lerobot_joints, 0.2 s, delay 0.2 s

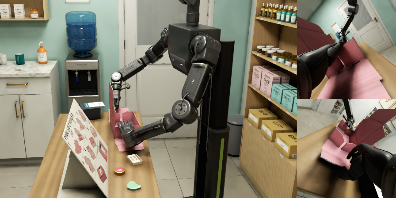R joints -5 61 -23 89 115 -52 -93, 368 -327 45, 7 18 -98, 30 93 20, 16, tips 14 20 91, 14 59 92, 5 37 62, -8 34 56, -18 33 50. L joints 26 23 -60 62 127 -60 -104, 379 -3 12, -19 -59 -78, 0 80 -60, 23, tips 38 -90 62, 23 -121 81, 4 -129 86, -15 -122 82, -33 -103 71. Torso joints 887. Base. Camera 801 1561 768, -30 -90 -32, -95 31 1
{"right_j1.pos": -4.9, "right_j2.pos": 61.4, "right_j3.pos": -23.0, "right_j4.pos": 88.7, "right_j5.pos": 114.5, "right_j6.pos": -52.1, "right_j7.pos": -92.6, "right_grip.pos": 19, "right_thumb_x.pos": 14.0, "right_thumb_y.pos": 19.5, "right_thumb_z.pos": 91.4, "right_index_x.pos": 14.3, "right_index_y.pos": 59.1, "right_index_z.pos": 91.7, "right_middle_x.pos": 5.4, "right_middle_y.pos": 36.6, "right_middle_z.pos": 62.4, "right_ring_x.pos": -8.0, "right_ring_y.pos": 33.7, "right_ring_z.pos": 55.7, "right_little_x.pos": -18.0, "right_little_y.pos": 32.8, "right_little_z.pos": 50.0, "left_j1.pos": 26.3, "left_j2.pos": 23.2, "left_j3.pos": -59.7, "left_j4.pos": 62.2, "left_j5.pos": 126.9, "left_j6.pos": -59.7, "left_j7.pos": -104.0, "left_grip.pos": 28, "left_thumb_x.pos": 37.9, "left_thumb_y.pos": -89.7, "left_thumb_z.pos": 62.1, "left_index_x.pos": 22.9, "left_index_y.pos": -120.9, "left_index_z.pos": 81.2, "left_middle_x.pos": 3.6, "left_middle_y.pos": -128.7, "left_middle_z.pos": 85.8, "left_ring_x.pos": -15.2, "left_ring_y.pos": -122.1, "left_ring_z.pos": 81.7, "left_little_x.pos": -33.2, "left_little_y.pos": -103.3, "left_little_z.pos": 71.4, "t1.pos": 887.4, "forward.pos": 0.0, "left.pos": 0.0, "turn_left.pos": 0.0}

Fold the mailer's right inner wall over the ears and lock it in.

{"right_j1.pos": -11.9, "right_j2.pos": 56.0, "right_j3.pos": -17.2, "right_j4.pos": 78.5, "right_j5.pos": 122.8, "right_j6.pos": -58.1, "right_j7.pos": -109.8, "right_grip.pos": 19, "right_thumb_x.pos": 14.4, "right_thumb_y.pos": 19.7, "right_thumb_z.pos": 91.4, "right_index_x.pos": 14.3, "right_index_y.pos": 59.2, "right_index_z.pos": 91.8, "right_middle_x.pos": 4.6, "right_middle_y.pos": 36.6, "right_middle_z.pos": 62.0, "right_ring_x.pos": -8.0, "right_ring_y.pos": 33.8, "right_ring_z.pos": 55.7, "right_little_x.pos": -18.0, "right_little_y.pos": 32.8, "right_little_z.pos": 50.1, "left_j1.pos": 26.0, "left_j2.pos": 22.1, "left_j3.pos": -60.0, "left_j4.pos": 59.8, "left_j5.pos": 126.6, "left_j6.pos": -59.9, "left_j7.pos": -104.9, "left_grip.pos": 35, "left_thumb_x.pos": 46.5, "left_thumb_y.pos": -83.7, "left_thumb_z.pos": 67.1, "left_index_x.pos": 22.9, "left_index_y.pos": -120.9, "left_index_z.pos": 81.2, "left_middle_x.pos": 3.7, "left_middle_y.pos": -128.8, "left_middle_z.pos": 85.6, "left_ring_x.pos": -15.1, "left_ring_y.pos": -122.1, "left_ring_z.pos": 81.6, "left_little_x.pos": -36.0, "left_little_y.pos": -97.1, "left_little_z.pos": 77.5, "t1.pos": 886.2, "forward.pos": 0.0, "left.pos": 0.0, "turn_left.pos": 0.0}
